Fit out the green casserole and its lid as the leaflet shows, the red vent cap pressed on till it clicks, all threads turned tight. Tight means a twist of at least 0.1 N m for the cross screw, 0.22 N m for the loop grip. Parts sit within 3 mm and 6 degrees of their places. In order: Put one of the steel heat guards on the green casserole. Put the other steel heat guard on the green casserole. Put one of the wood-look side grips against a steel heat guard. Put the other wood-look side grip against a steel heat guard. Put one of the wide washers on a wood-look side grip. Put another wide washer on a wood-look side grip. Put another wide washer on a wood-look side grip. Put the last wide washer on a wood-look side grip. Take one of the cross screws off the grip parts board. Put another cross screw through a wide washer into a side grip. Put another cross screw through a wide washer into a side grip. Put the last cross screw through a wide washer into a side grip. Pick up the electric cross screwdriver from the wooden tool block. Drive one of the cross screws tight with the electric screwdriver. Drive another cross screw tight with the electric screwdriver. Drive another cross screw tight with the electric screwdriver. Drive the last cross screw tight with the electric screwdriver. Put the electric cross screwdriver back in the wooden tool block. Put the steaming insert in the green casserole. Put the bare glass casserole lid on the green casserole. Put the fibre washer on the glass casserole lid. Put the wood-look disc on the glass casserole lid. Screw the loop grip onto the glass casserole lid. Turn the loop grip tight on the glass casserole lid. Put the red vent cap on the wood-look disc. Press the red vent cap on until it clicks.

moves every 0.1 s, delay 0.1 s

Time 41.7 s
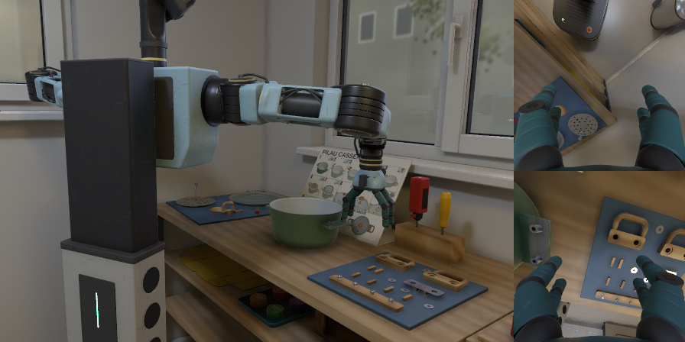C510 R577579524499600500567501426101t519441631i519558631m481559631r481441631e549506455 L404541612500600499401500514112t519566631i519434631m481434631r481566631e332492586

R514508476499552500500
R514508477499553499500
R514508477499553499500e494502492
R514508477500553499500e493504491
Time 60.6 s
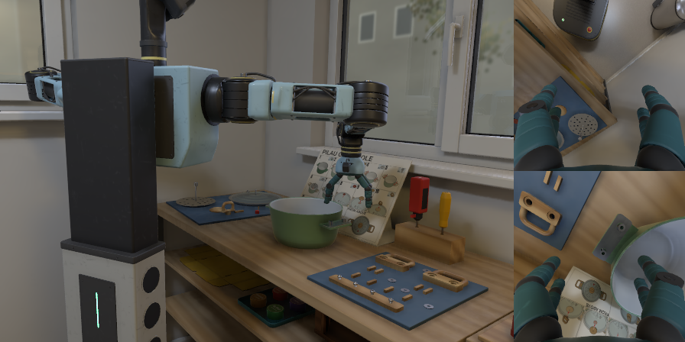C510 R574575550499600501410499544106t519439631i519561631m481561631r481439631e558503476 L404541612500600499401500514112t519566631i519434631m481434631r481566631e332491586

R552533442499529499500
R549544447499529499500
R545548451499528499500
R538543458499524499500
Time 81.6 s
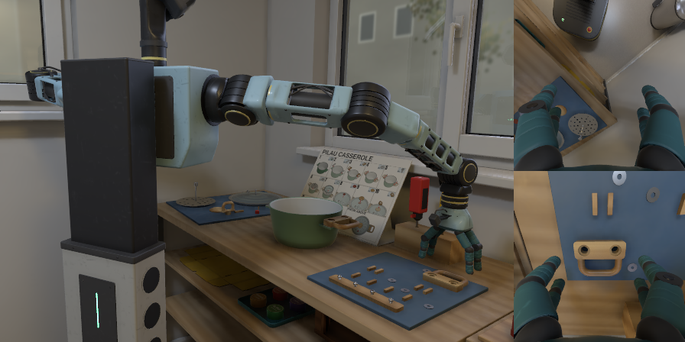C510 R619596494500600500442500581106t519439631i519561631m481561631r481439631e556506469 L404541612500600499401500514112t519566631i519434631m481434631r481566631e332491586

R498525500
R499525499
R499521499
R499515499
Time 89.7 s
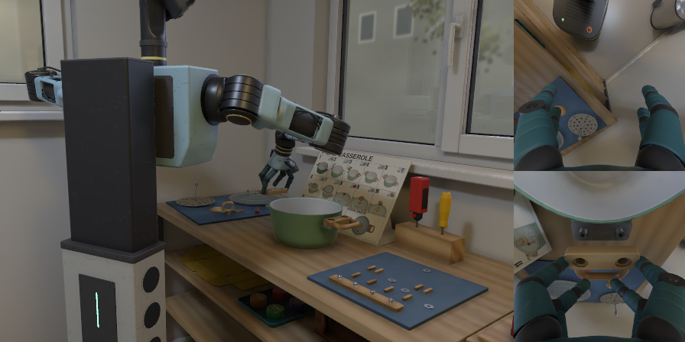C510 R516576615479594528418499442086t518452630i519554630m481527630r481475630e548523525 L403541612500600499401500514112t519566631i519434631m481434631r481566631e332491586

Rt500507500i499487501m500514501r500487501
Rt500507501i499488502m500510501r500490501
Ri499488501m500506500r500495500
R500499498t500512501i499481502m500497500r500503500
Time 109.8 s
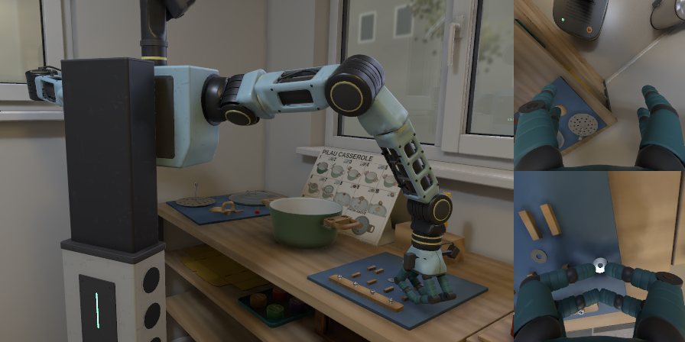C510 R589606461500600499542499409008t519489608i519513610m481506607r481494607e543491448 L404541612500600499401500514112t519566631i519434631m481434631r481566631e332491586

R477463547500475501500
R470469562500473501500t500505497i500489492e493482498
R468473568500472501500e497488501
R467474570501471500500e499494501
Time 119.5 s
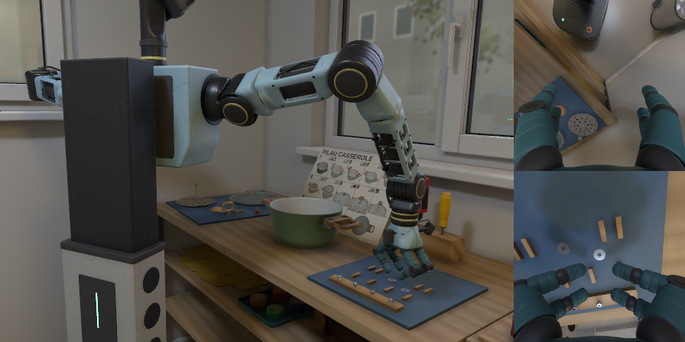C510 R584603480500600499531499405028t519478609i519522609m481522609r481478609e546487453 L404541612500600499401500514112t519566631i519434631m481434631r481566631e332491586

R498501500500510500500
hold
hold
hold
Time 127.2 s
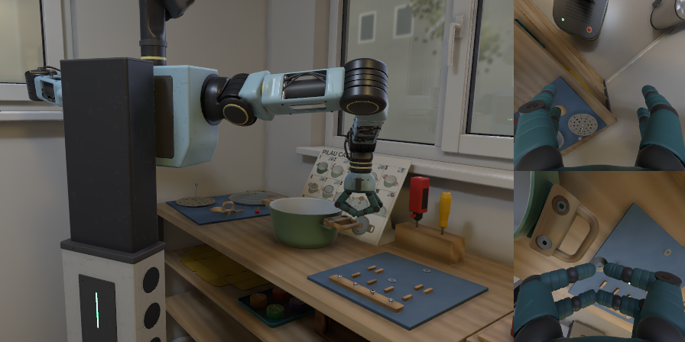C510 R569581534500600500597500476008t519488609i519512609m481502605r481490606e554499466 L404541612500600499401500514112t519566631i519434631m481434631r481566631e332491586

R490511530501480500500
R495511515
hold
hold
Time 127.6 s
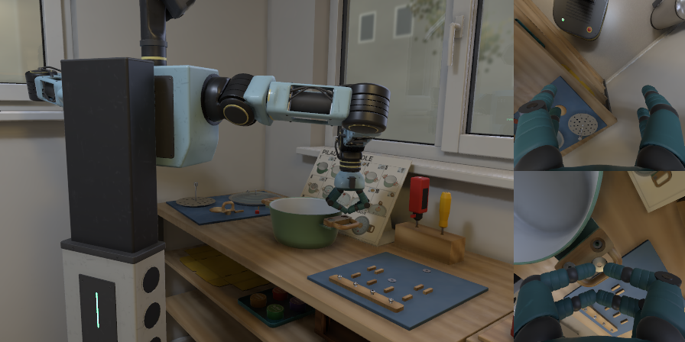C510 R567584544500600500600500497008t519488609i519512609m481502605r481490606e556506472 L404541612500600499401500514112t519566631i519434631m481434631r481566631e332491586

R499500499
hold
hold
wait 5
R499504505
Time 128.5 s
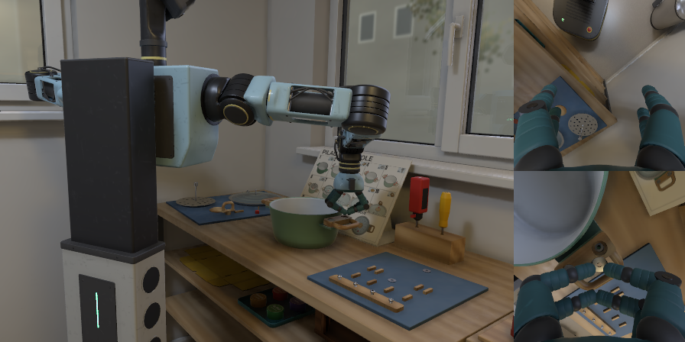C510 R566584544500600500600500497008t519488609i519512609m481502605r481490606e556506471 L404541612500600499401500514112t519566631i519434631m481434631r481566631e332491586

R499508510
R499510511
R499510508
R499506504500499499500
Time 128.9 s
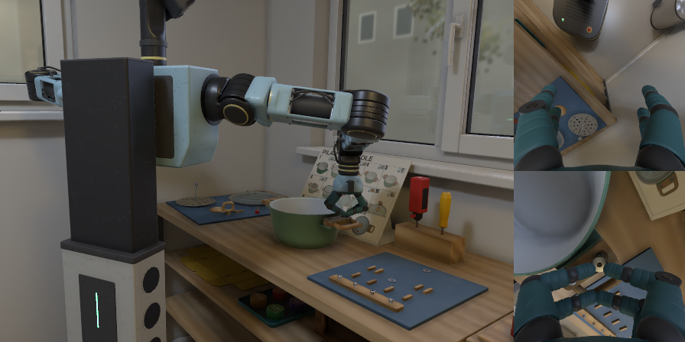C510 R566587547499600500600501497008t519488609i519512609m481502605r481490606e557509474 L404541612500600499401500514112t519566631i519434631m481434631r481566631e332491586

R500503501
hold
hold
hold
hold
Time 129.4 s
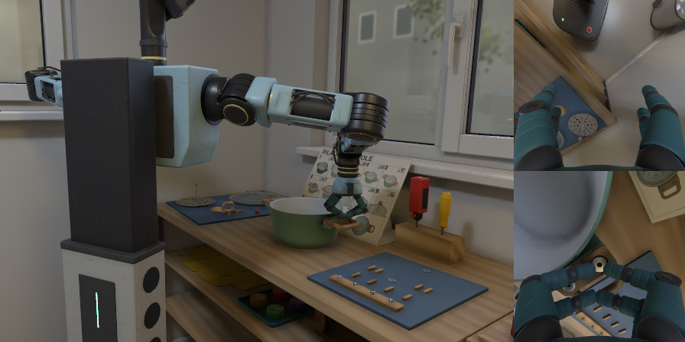C510 R567588548500600500600500498008t519488609i519512609m481502605r481490606e557510475 L404541612500600499401500514112t519566631i519434631m481434631r481566631e332491586

hold
R499500499
R499502500
hold
R499503500
hold
R500502499
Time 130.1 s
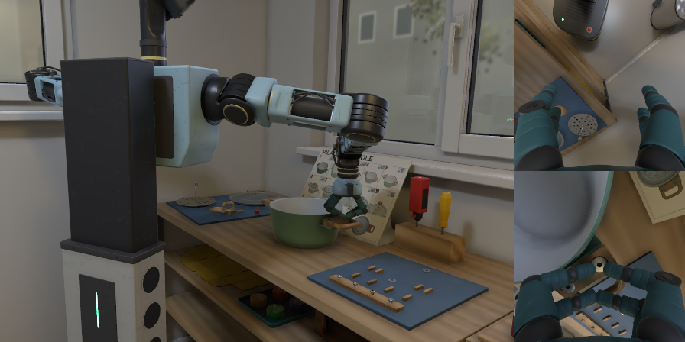C510 R566588548500600500600500498008t519488609i519512609m481502605r481490606e557510475 L404541612500600499401500514112t519566631i519434631m481434631r481566631e332491586

R500499499
hold
hold
hold
hold
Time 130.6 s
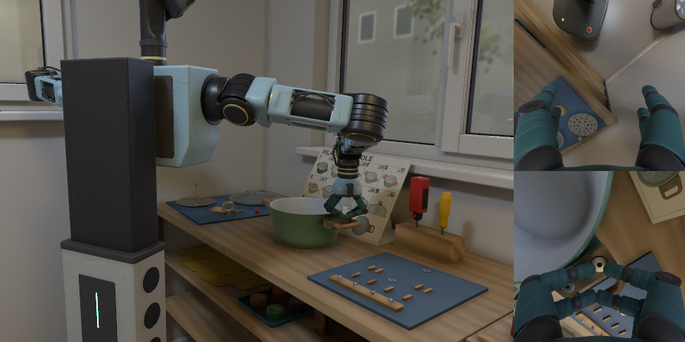C510 R567588548500600500600500498008t519488609i519512609m481502605r481490606e557510475 L404541612500600499401500514112t519566631i519434631m481434631r481566631e332491586

hold
Rt500505497i500492495r500502499
Rt500502499i500497498m500499500r500501500
Rt500499500i500501500m500501500r500499500
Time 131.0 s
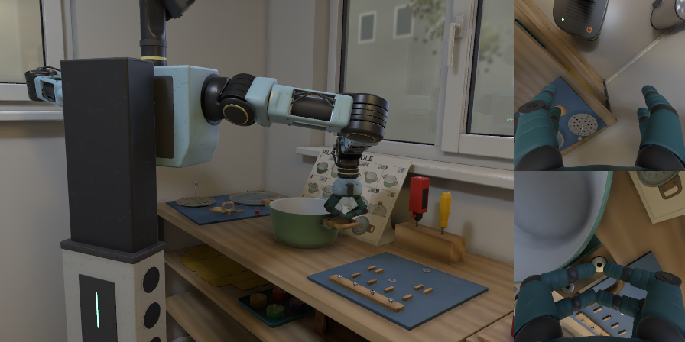C510 R567588548500600500600500498008t519488609i519512609m481502605r481490606e557510475 L404541612500600499401500514112t519566631i519434631m481434631r481566631e332491586

Rt500496500i500504500m500503500r500497500
Rt500494500i500506500m500505500r500495500
R499500499t500494500m500512502r500496501
Rt500497500i500503500m500512503r500496502
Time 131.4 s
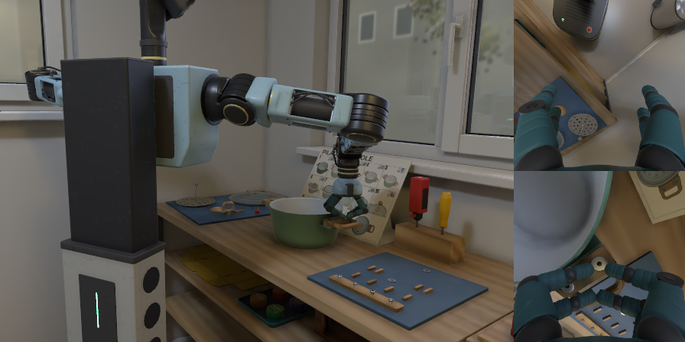C510 R567588548500600500600500498016t519484609i519516609m481506606r481486606e557510475 L404541612500600499401500514112t519566631i519434631m481434631r481566631e332491586

Rm500510503
Rm500506502r500497502
hold
hold
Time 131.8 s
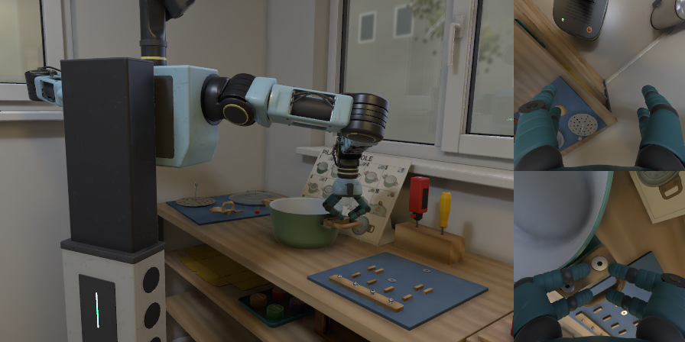C510 R567588548500600500600500498019t519482609i519518609m481517609r481482609e557510475 L404541612500600499401500514112t519566631i519434631m481434631r481566631e332491586

hold
Ri500501500
hold
R500500500
Rt500499500
hold
Ri500499500
hold
R499500499
R499494499500501500500t500495500i500504500m500505500r500496500
R499482499500503500500t500494500
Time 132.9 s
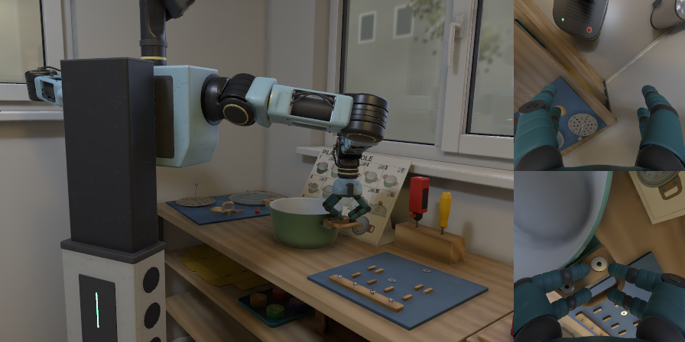C510 R567588548500600500600500498021t519481609i519518609m481518609r481482609e557510475 L404541612500600499401500514112t519566631i519434631m481434631r481566631e332491586

R501472496500512500500t500496500m500504500
R503468490500526500500t500499500
R506474481500540500500t500501500
R509485472500548500500
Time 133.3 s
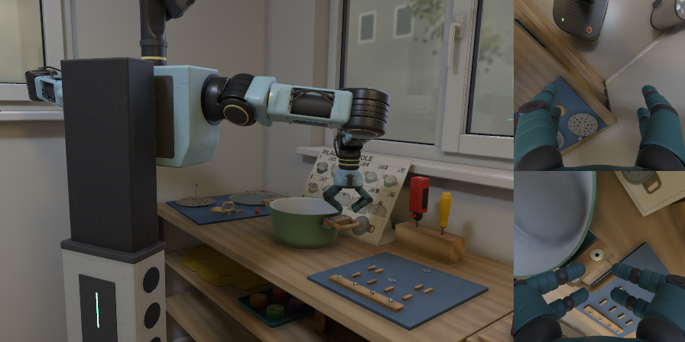C510 R567580546501600500597499475028t519477609i519522609m481522609r481478609e557505472 L404541612500600499401500514112t519566631i519434631m481434631r481566631e332491586

R512495465500551500500
R513502462500551501500
R513505461500551501500
R513506461500551500500
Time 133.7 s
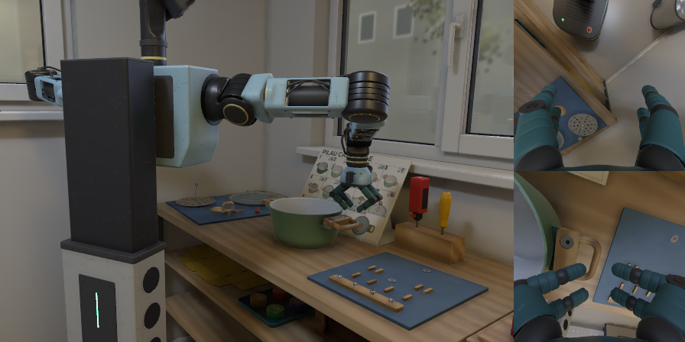C510 R571579534500600501569500427028t519478609i519522609m481522609r481478609e554497464 L404541612500600499401500514112t519566631i519434631m481434631r481566631e332491586

R513509461499552500500
R513512463500552500500
R512516464500552500500
R511519466500552500500
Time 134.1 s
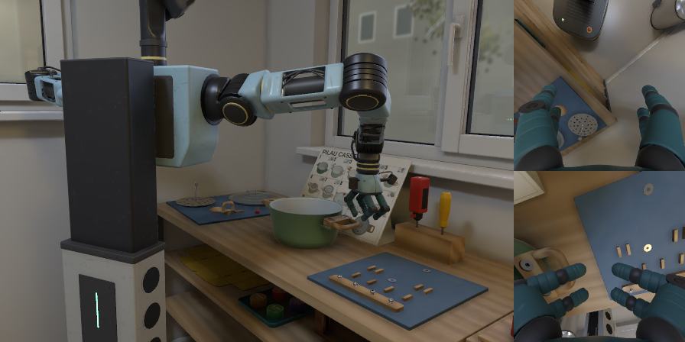C510 R575583522500600500517500402028t519478609i519522609m481522609r481478609e551491460 L404541612500600499401500514112t519566631i519434631m481434631r481566631e332491586

R511522468500551500500e496497494
R510525469500551500500
R510527471500551500500
R509527471499552500500
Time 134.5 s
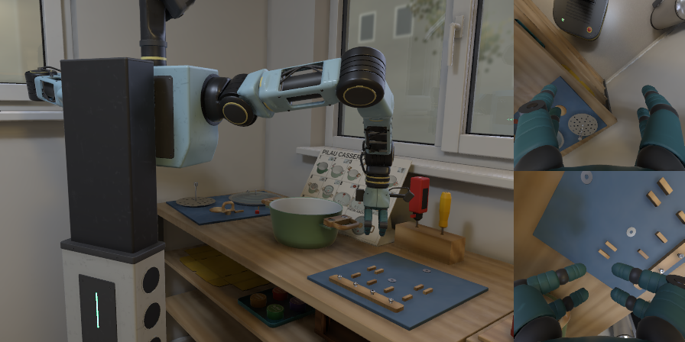C510 R579591512500600500461500408028t519478609i519522609m481522609r481478609e550490458 L404541612500600499401500514112t519566631i519434631m481434631r481566631e332491586

R510527471499552500500
R509527471499551499500
R508525475500546499500
R506521479500538499500
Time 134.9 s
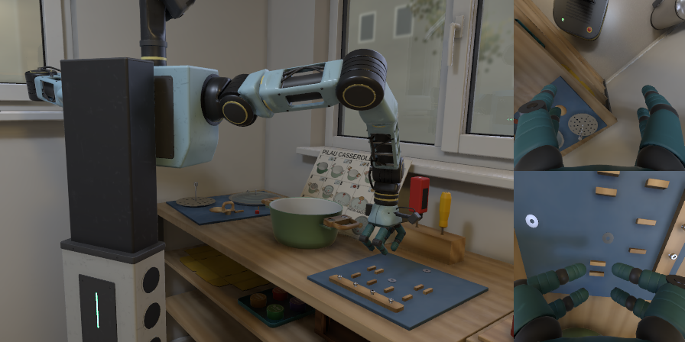C510 R582600504500600500418500443028t519478609i519522609m481522609r481478609e550491459 L404541612500600499401500514112t519566631i519434631m481434631r481566631e332491586

R505514485500527499500
R502507491500516500500
hold
R499500499500502500500
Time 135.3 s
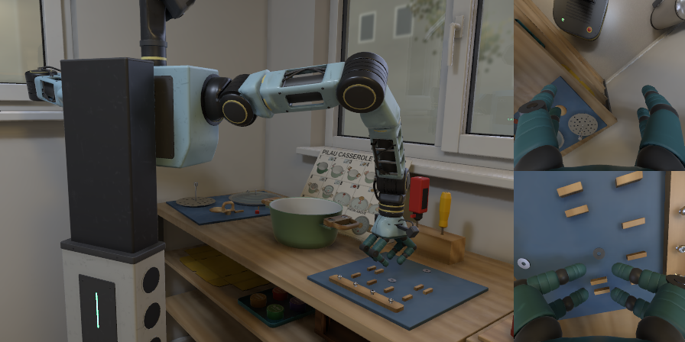C510 R583603500500600500406500465028t519478609i519522609m481522609r481478609e551492460 L404541612500600499401500514112t519566631i519434631m481434631r481566631e332491586

hold
hold
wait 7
R500509499
R500519499
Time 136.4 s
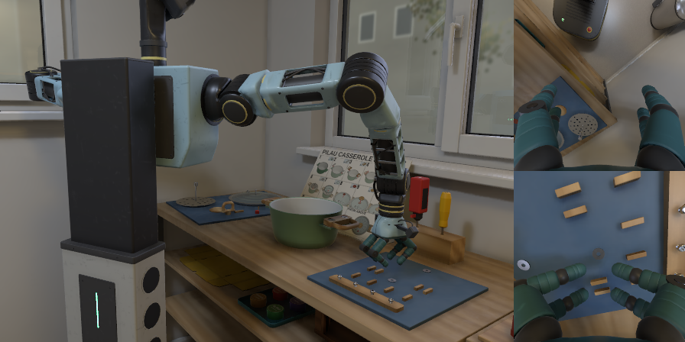C510 R583603500500600500406500465028t519478609i519522609m481522609r481478609e551492460 L404541612500600499401500514112t519566631i519434631m481434631r481566631e332491586

R500524499
R500523499
R500518499
R499513499
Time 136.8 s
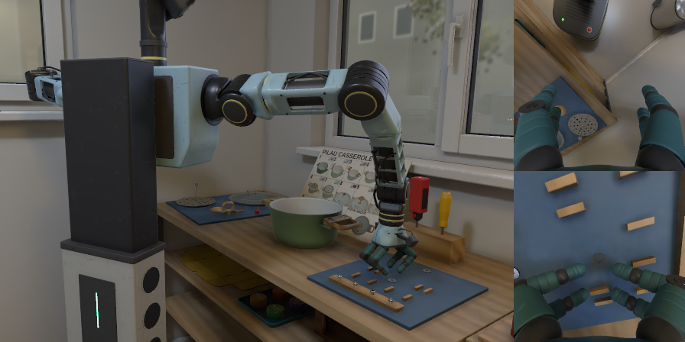C510 R584611500499600500406499465028t519478609i519522609m481522609r481478609e553497462 L404541612500600499401500514112t519566631i519434631m481434631r481566631e332491586

hold
hold
hold
hold
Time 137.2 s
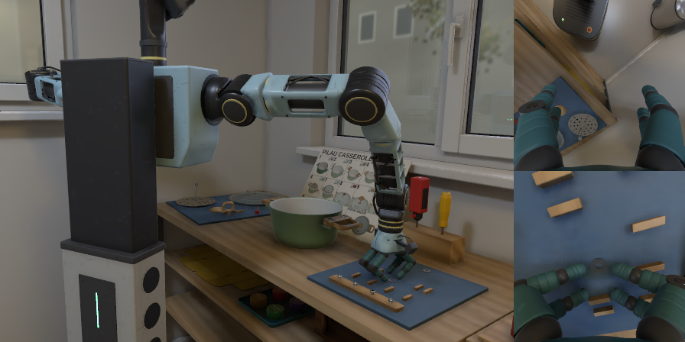C510 R583613500500600500406500465028t519478609i519522609m481522609r481478609e553498463 L403541612500600499401500514112t519566631i519434631m481434631r481566631e332491586

R500501499
hold
R500502499
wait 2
Rt500500501i500501501r500500501
Rm500500501
R499502499t500505501i500496501m500496501r500504501
Rt500505500i500495500r500505500
R499503499t500505500m500495500
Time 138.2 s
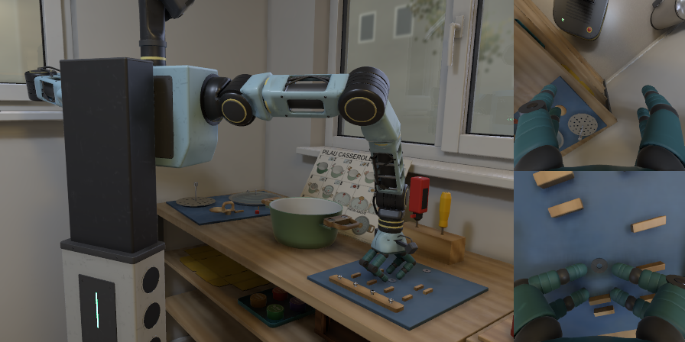C510 R583613500500600500406500465022t519481609i519520609m481520609r481481609e553499463 L403541612500600499401500514112t519566631i519434631m481434631r481566631e332491586

Rt500505500i500495500m500495500r500505500
Rt500505500i500495500m500495500r500505500
R500502499t500505500m500500501
Rt500504501i500496501r500504501
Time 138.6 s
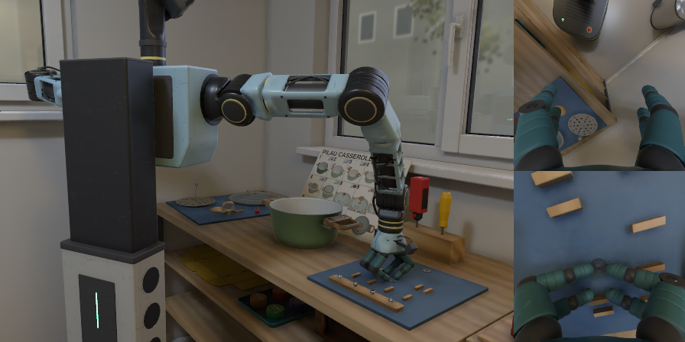C510 R583613500500600500406500465011t519487608i519514608m481515608r481486608e553499463 L403541612500600499401500514112t519566631i519434631m481434631r481566631e332491586

Rt500504501i500496501r500504501
Rt500499501i500500501m500502501r500504501
Rt500499500r500505500
Rr500505500
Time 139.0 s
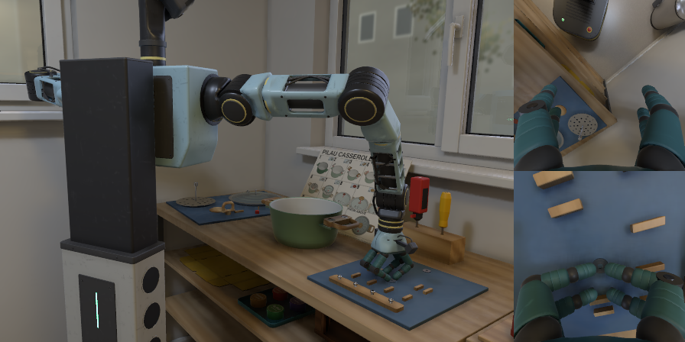C510 R583613500500600500406500465009t519488609i519513609m481517609r481491609e553499463 L403541612500600499401500514112t519566631i519434631m481434631r481566631e332491586

Rr500505500
Rt500502499i500497499m500497499r500501499
Rt500504497i500493496m500493496r500503496
R500503500t500506496i500491494m500491495r500505494
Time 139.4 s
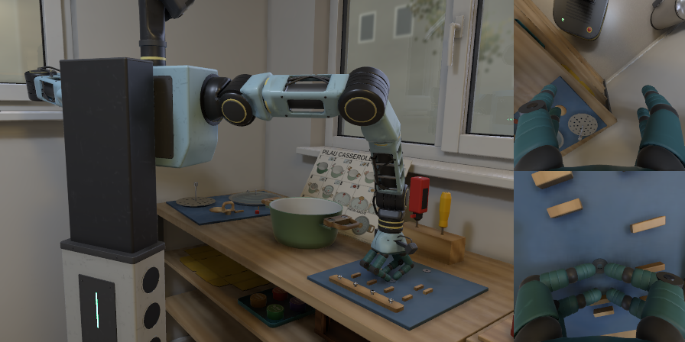C510 R583613500500600500406500465009t519488609i519513609m481515608r481495608e553499463 L403541612500600499401500514112t519566631i519434631m481434631r481566631e332491586

hold
Rm500497499r500504497
Rm500497499r500502499
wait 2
R499495500
R499486500500499500500
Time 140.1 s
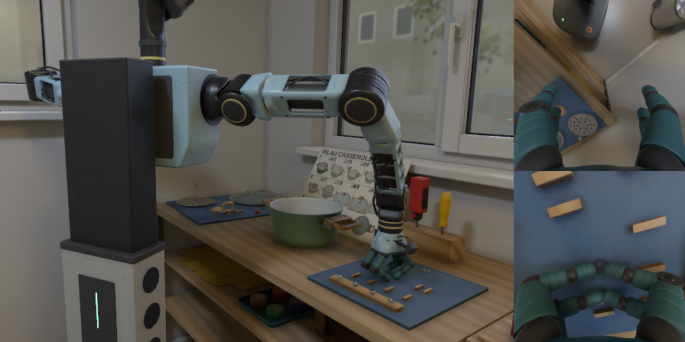C510 R584613500500600499406500465009t519488608i519513608m481510606r481497605e553499463 L403541612500600499401500514112t519566631i519434631m481434631r481566631e332491586

R497471503500497500500
R494458509500495500500
R485449523500493500500
R477446537500491500500
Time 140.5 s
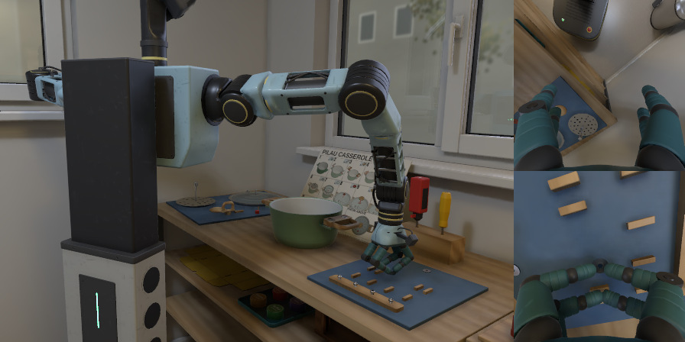C510 R583605501500600500408500462008t519489608i519513609m481510606r481497605e551492460 L404541612500600499401500514112t519566631i519434631m481434631r481566631e332491586

R471445548500490500500t500506497i500490494r500503498
R468447553500490501500
R467453556500490501500
R466462557500490501500
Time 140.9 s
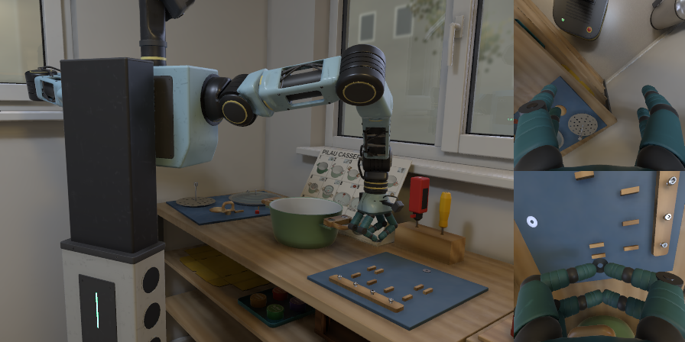C510 R574588516501600499412500452008t519489609i519513609m481510606r481497605e550489459 L404541612500600499401500514112t519566631i519434631m481434631r481566631e332491586

R466473557500491500500
R466482557501491500500
R466489557501492500500
R466494557501492501500t500505497m500499499r500502499
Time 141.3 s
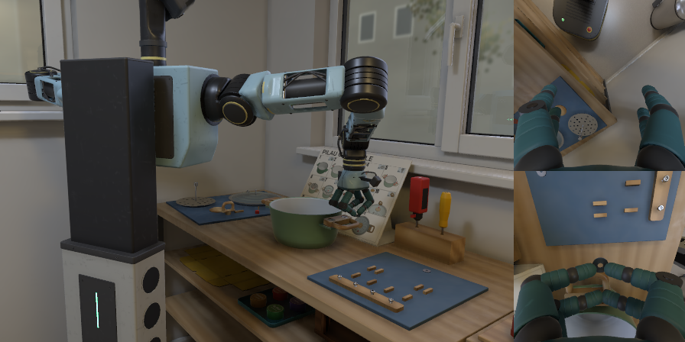C510 R564579535501600499418500443008t519489609i519513609m481510606r481497605e554498466 L404541612500600499401500514112t519566631i519434631m481434631r481566631e332491586

R465497559500492501500m500498499
R464498561500491500500e508551553
R461499565500490500500
R459499568501490500500t500506496i500490492m500497498r500503498
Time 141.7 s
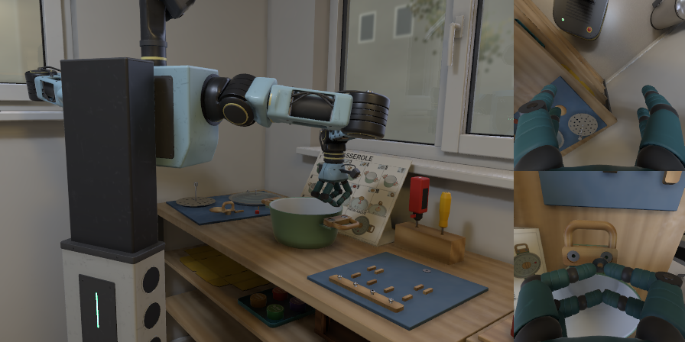C510 R553578554500600499423499436008t519489609i519513609m481510606r481497606e558515481 L404541612500600499401500514112t519566631i519434631m481434631r481566631e332491586

R457499571501490500500
R457499572501489499500
R456499572501489499500
R456499572501489499500
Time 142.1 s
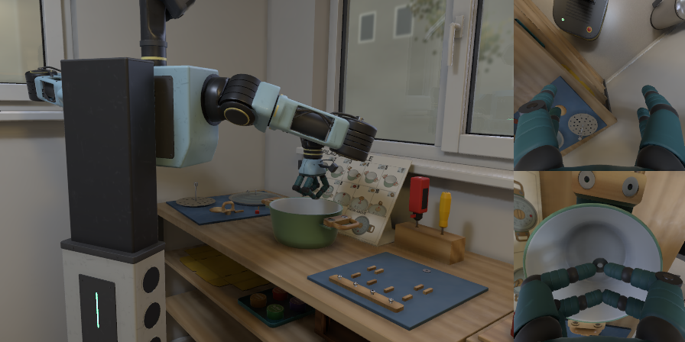C510 R541578577500600499431499428008t519489609i519513609m481510606r481498605e554526506 L404541612500600499401500514112t519566631i519434631m481434631r481566631e332491586

R456499572501490499500
R457500571501490500500
R459501568501490500500
R464504561502490500500
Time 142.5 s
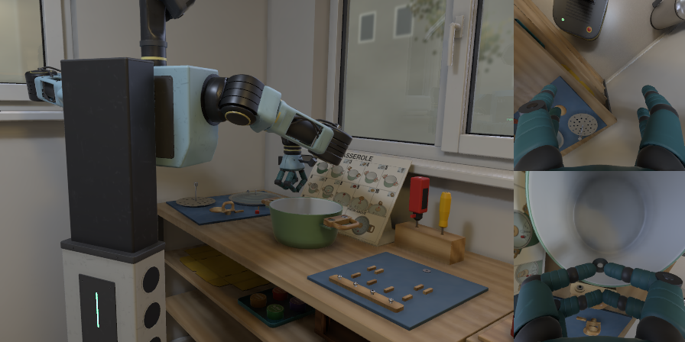C510 R527578601500600498440498420008t519489609i519513609m481510606r481498605e542528530 L403541612500600499401500514112t519566631i519434631m481434631r481566631e332491586

R474512544502492499500
R485520525502494499500
R494519510
hold
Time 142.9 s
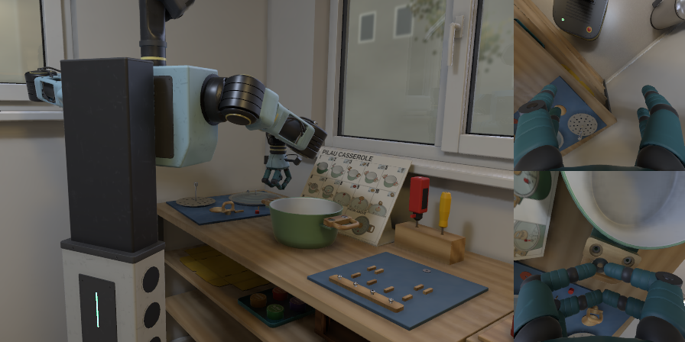C510 R519582615500600498447499415008t519489609i519513609m481510606r481498605e533528540 L403542612500600499401500514112t519566631i519434631m481434631r481566631e332491586

hold
hold
hold
hold
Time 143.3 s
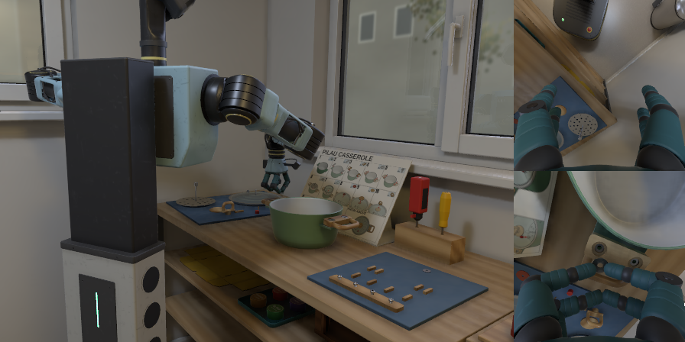C510 R519584616500600499448500415008t519489609i519513609m481510606r481498605e533528540 L403541612500600499401500514112t519566631i519434631m481434631r481566631e332491586

hold
hold
R501500498
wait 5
R501499499
hold
hold
